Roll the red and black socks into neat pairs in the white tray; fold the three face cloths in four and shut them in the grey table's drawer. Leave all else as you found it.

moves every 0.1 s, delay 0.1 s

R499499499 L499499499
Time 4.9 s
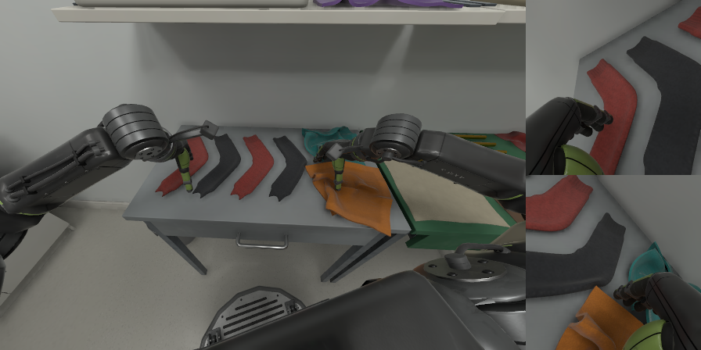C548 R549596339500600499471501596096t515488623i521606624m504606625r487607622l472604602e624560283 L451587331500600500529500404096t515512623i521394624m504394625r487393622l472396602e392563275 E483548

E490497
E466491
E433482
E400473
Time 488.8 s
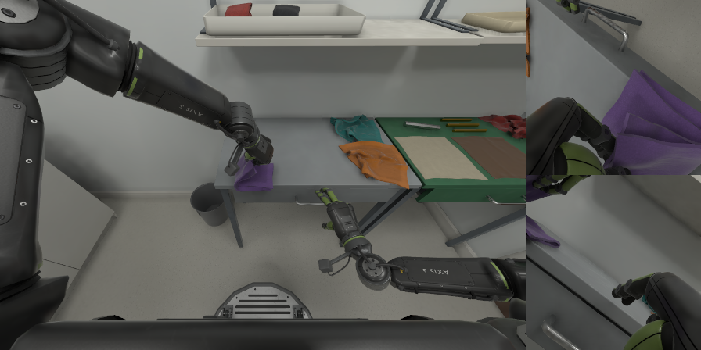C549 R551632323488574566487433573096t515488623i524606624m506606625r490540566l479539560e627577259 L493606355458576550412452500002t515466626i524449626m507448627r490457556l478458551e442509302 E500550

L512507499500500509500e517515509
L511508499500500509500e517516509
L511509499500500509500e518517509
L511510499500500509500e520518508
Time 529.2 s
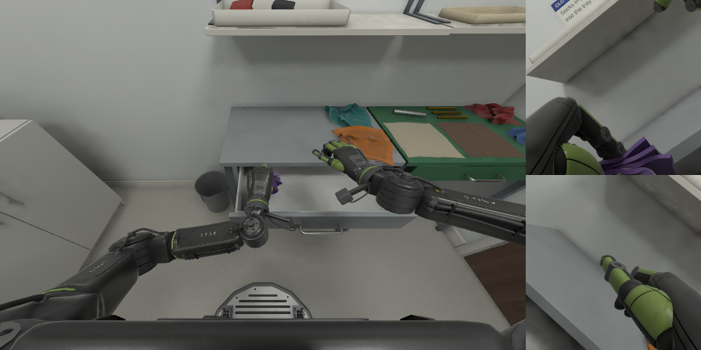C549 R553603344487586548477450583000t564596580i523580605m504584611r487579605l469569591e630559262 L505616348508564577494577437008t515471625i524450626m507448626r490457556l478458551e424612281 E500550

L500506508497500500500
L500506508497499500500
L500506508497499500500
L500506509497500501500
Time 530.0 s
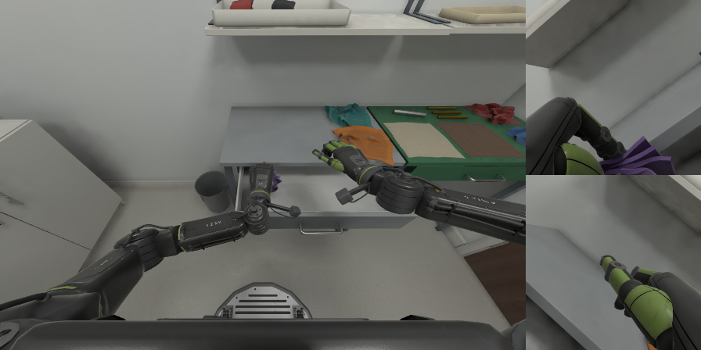C549 R553603344487586548477450583000t564596580i523580605m504584611r487579605l469569591e630560262 L506622356506569572495572431008t515471625i524450626m507448626r490457556l478458551e427611284 E500550

L500505509497500500500
L500505509
L499504509498499500500
L499504509498499500500
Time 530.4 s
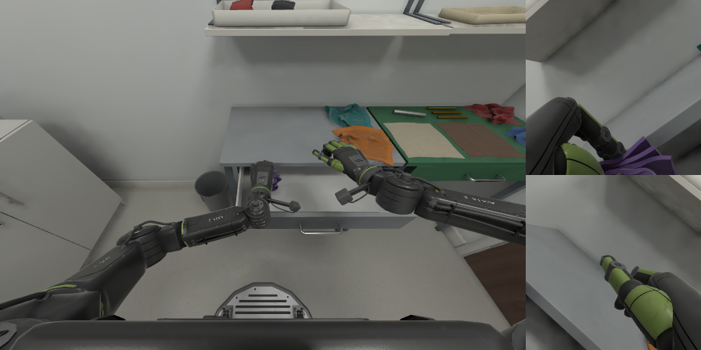C549 R553603344487587548477450583000t564596580i523580605m504584611r487579605l469569591e630560262 L506625360505572569495569428008t515471625i524450626m507448626r490457556l478458551e428610285 E500550

L500504510498499500500
L500505509498500500500
L499506508498500500500
L499507508498500500500
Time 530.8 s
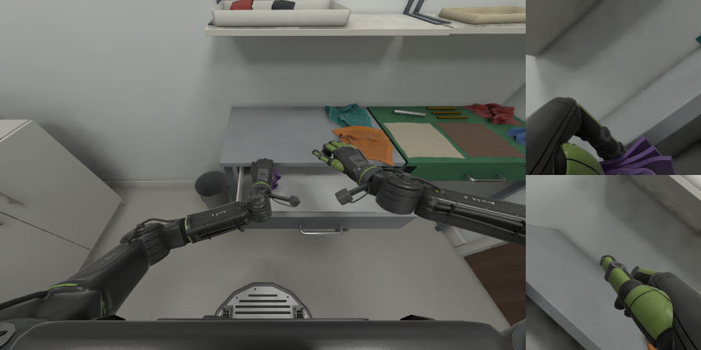C549 R553603344487586548477450583000t564596580i523580605m504584611r487579605l469569591e630560262 L506628365505574567496567426008t515471625i524450626m507448626r490457556l478458551e430610286 E500550

L499508507498500500500
L499508506498500500500
L499508504498500500500
L500504502
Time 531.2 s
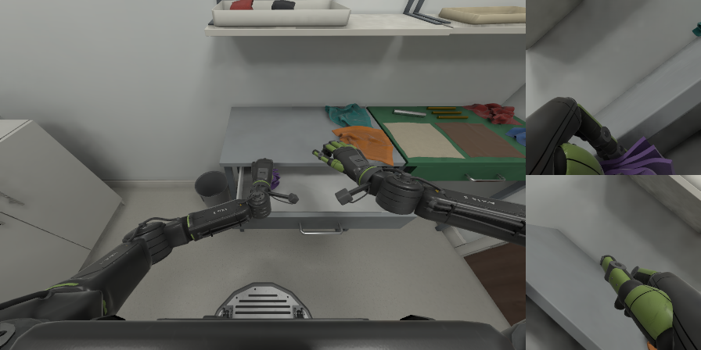C550 R553603344487586548477450583000t564596580i523580605m504584611r487579605l469569591e630560262 L506631367505576565495565424008t515471625i524450626m507448626r490457556l478458551e431610287 E500550

L500501500
hold
hold
hold
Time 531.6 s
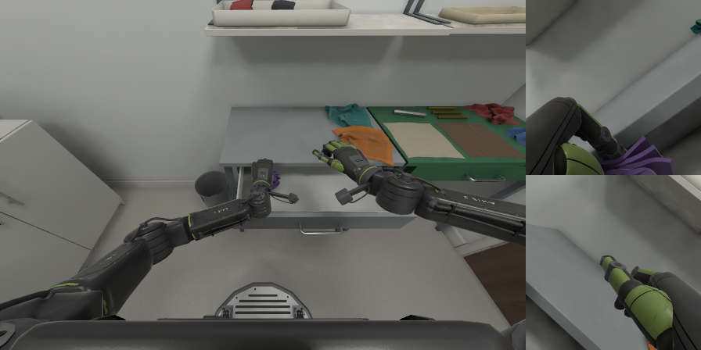C549 R553603344487586548477450583000t564596580i523580605m504584611r487579605l469569591e630560262 L506632367505576564495565424007t515471625i524450626m507448626r490457556l478458551e431610287 E500550

hold
hold
hold
L499497496497500500500
L499495493494500501500e498496505
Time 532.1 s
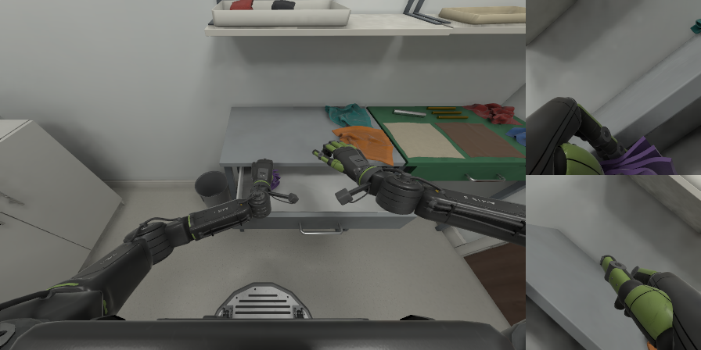C550 R553603344487586548477450583000t564596580i523580605m504584611r487579605l469569591e630560262 L506632367505577563495563423007t515472625i524450626m507448626r490457556l478458551e431610287 E500550

L500495491493500501500e498496505
L500496491493500500500e499497503
L499497490493500500500
L499498490493500501500
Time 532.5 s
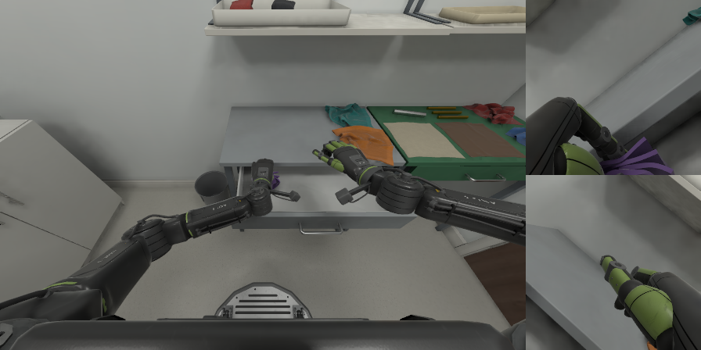C549 R553603344487586548477450583000t564596580i523580605m504584611r487579605l469569591e630559262 L506631363504584555495555417007t515472626i524450625m507448626r490457556l478458551e430608288 E500550

L499500490493500501500
L500500491494500500500
L500501491494500500500
L500502491494500500500
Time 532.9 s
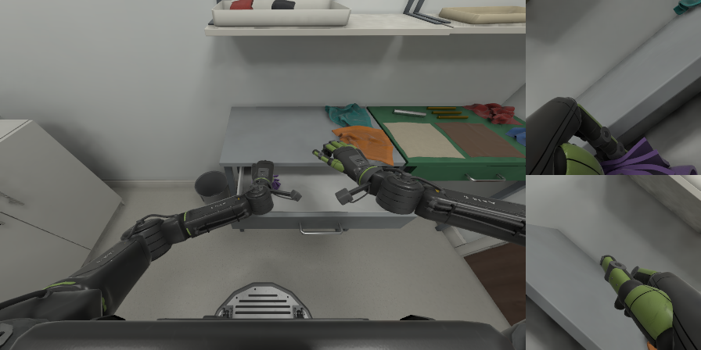C549 R553603344487586548477450583000t564596580i523580605m504584611r487579605l469569591e630560262 L506631359503588547494547412007t515472626i523451625m507449626r490457556l478458551e430608288 E500550

L499502491494500501500
L499502491494500501500
L499502491494500500500
L500502491494500500500
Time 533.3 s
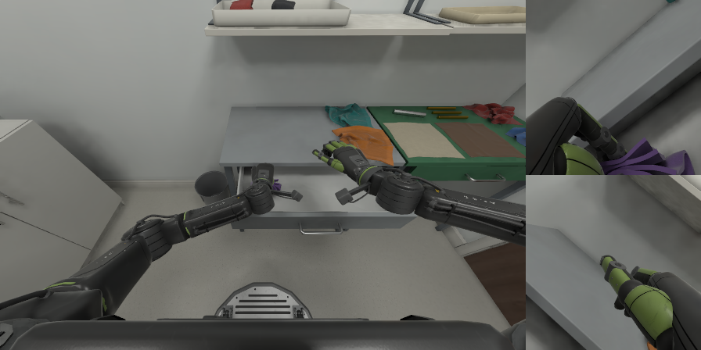C549 R553603344487586548477450583000t564596580i523580605m504584611r487579605l469569591e630560262 L506633355503592539494539408007t514472626i523451625m507449626r490457556l478458551e430608288 E500550

L500503492494500500500
L500503492494500500500
L499504492495500501500
L499504492495500501500
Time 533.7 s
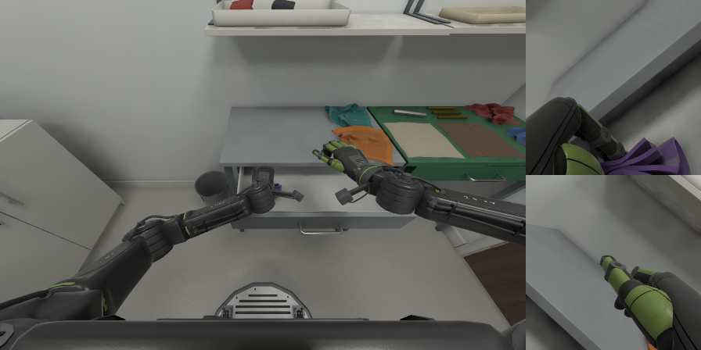C549 R553603344487586548477450583000t564596580i523580605m504584611r487579605l469569591e630560262 L506635351502595531494531405007t514472626i523451625m507449625r490457556l478458551e431609288 E500550

L499504493494500500500
L499504493494500500500
L499505493495500500500e501499502
L499506493495500500500
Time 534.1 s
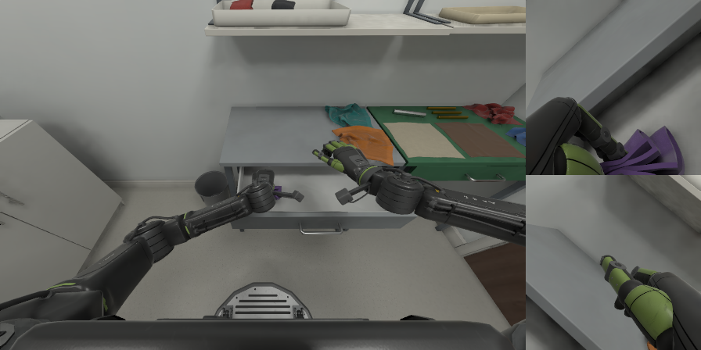C549 R553603344487587548477450583000t564596580i523580605m504584611r487579605l469569591e630559262 L506637348502597523494523403007t514472626i523451625m507449625r490457556l478458551e431609288 E500550

L499506494495500501500
L499506493495500501500
L500506493496500500500
L499506494496500500500
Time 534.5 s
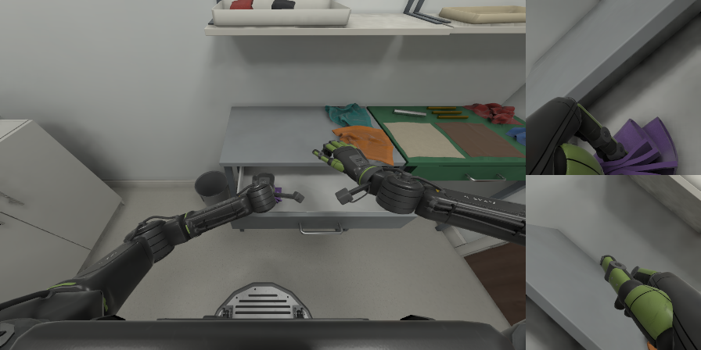C549 R553603344487586548477450583000t564596580i523580605m504584611r487579605l469569591e630559262 L506641345501599516494516402007t514473626i523451625m507449625r490457556l478458551e432609287 E500550

L499507495497500500500
L499506495497500500500
L500504496
hold
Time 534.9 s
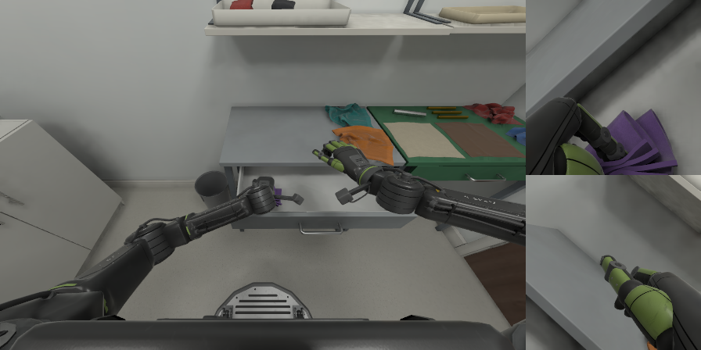C549 R553603344487586548477450583000t564596580i523580605m504584611r487579605l469569591e630559262 L506643343501599512494512401007t514473626i523451625m507449625r490457556l478458551e432610286 E500550

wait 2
L499499500
L499500500t502480495i499503499m499503498r500501502l500501501
L499501499t501487497i501493501m499497499r500503506l501501503
Lt501492498i500491500m499492500r500503509l501502507
Lm500493500l501501505
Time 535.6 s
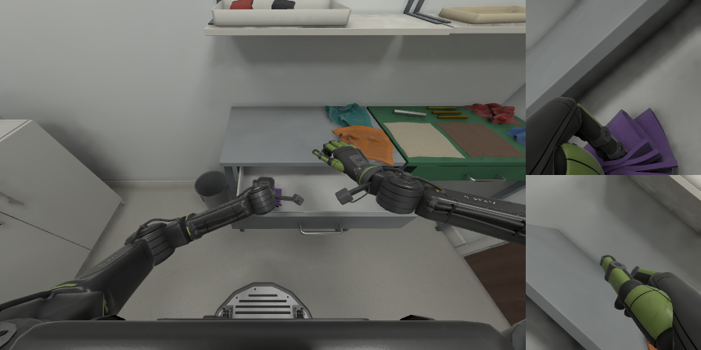C549 R553603344487586548477450583000t564596580i523580605m504584611r487579605l469569591e630559262 L507644343501599512493512401010t514470625i524446627m506444625r490460561l479460554e432611286 E500550

Lt501493499i500492498m500495500l500501503
Lt501494499i500494498r500500502l500500502
Lt501497499i500494498m500497500
Lt500498499i500496499l500500502
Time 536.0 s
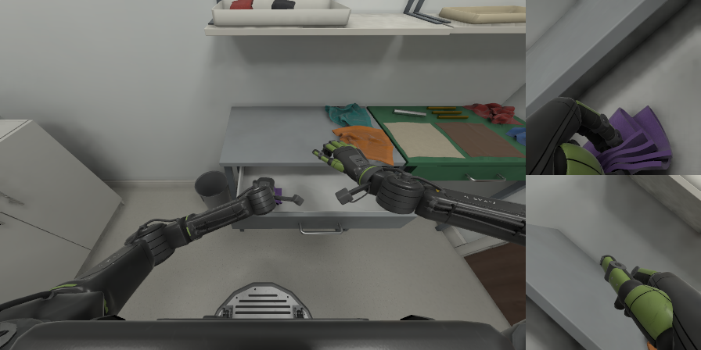C549 R553603344487586548477450583000t564596580i523580605m504584611r487579605l469569591e630559262 L506644343501599512494512401013t515466625i524438625m506439625r490460565l479461558e432610286 E500550

L499499499t500502499i500496499m500496499
Li500499501
Lt500505500m500496500
L499499498t499505500m500498500
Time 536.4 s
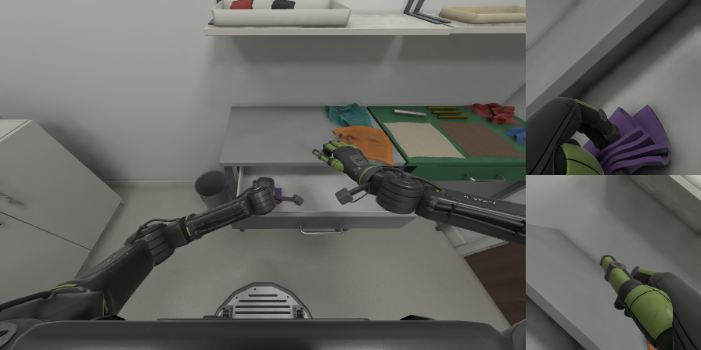C549 R553603344487586548477450583000t564596580i523580605m504584611r487579605l469569591e630559262 L506644343501599512494512401020t515468624i524434625m506434625r490460566l478461559e432611286 E500550

Lt500506501i500498501m500498501
L500498498
Lt500505500i500496500m500497500
Lt500503500
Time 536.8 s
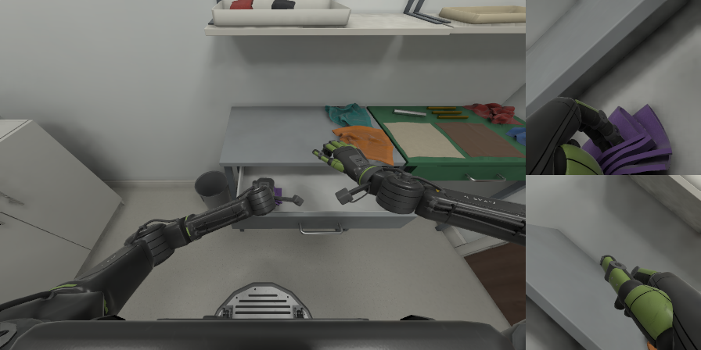C549 R553603344487586548477450583000t564596580i523580605m504584611r487579605l469569591e630559262 L506644343501599512494512401028t515474625i524432625m506432625r490460566l478461559e432611286 E500550

L499498499t500504500i500496500m500496500
L499498499499500500500t500503500
L499498498t500504500i500496500m500496500
hold
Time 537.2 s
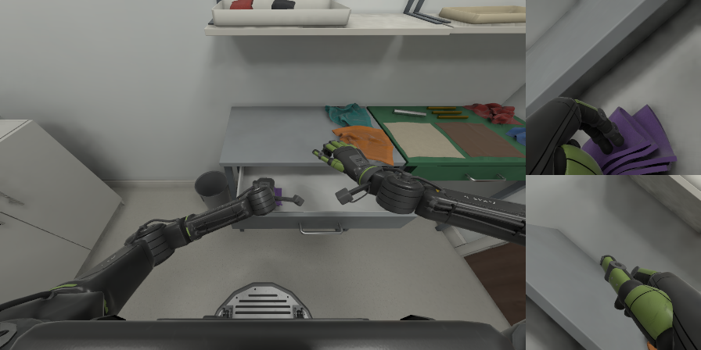C549 R553603344487586548477450583000t564596580i523580605m504584611r487579605l469569591e630559262 L506644342501599511494511401036t515479624i524428625m506428625r490460566l478461559e432610286 E500550

L499498498t500505500i500496500m500496500
Lm500497500
L499498499t500505500i500496500m500495500
L499498499i500497500
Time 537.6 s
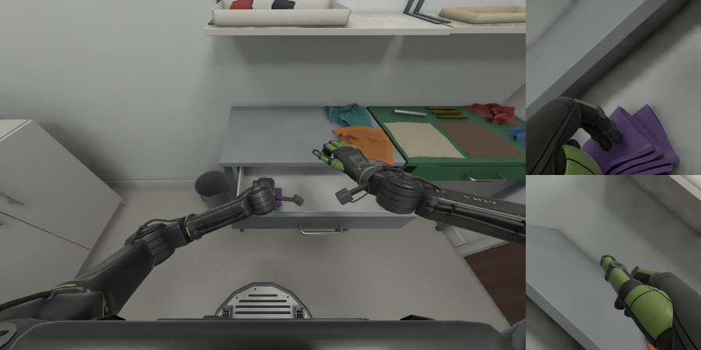C549 R553603344487586548477450583000t564596580i523580605m504584611r487579605l469569591e630559262 L506643342501599511493511401044t515483624i524424625m506424625r490460566l478461559e432611286 E500550

L499498498499500500500t500504500i500495500m500496500
Lm500497500
L500498499t500504500i500495500m500496500
L500498499i500497500
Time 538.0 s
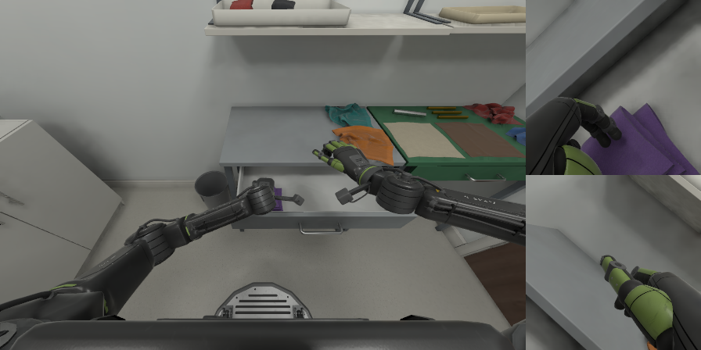C549 R553603344487586548477450583000t564596580i523580605m504584611r487579605l469569591e630559262 L506643342501599510494510401053t515487624i524419625m507419625r490460566l478461559e432610286 E500550

L499498498t500505500i500496500m500496500
hold
Lt500505500i500496500m500496500
L499498498499500500500m500497500
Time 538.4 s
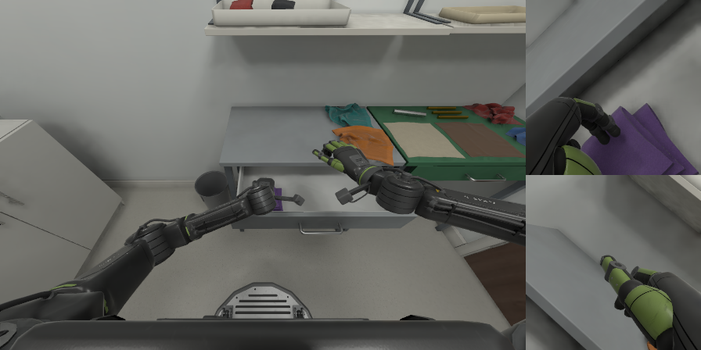C549 R553603344487586548477450583000t564596580i523580605m504584611r487579605l469569591e630559262 L506643341501599510494510401062t515492624i524415625m507415625r490460566l478461559e432610286 E500550

Lt500505500i500495500m500495500
L500497499
L500497499t500505500i500495500m500495500
L500496498i500497500
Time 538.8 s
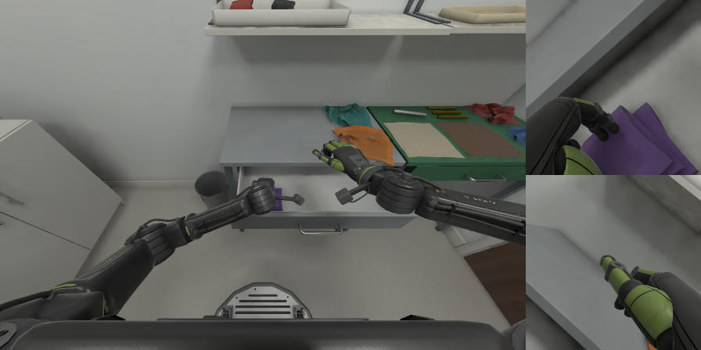C549 R553603344487586548477450583000t564596580i523580605m504584611r487579605l469569591e630559262 L506642341501600509494509401073t515497624i524409625m507409625r490460566l478461559e432610286 E500550

L499494498t500503500i500497500m500496500
L499491499
L499488500
L500486499
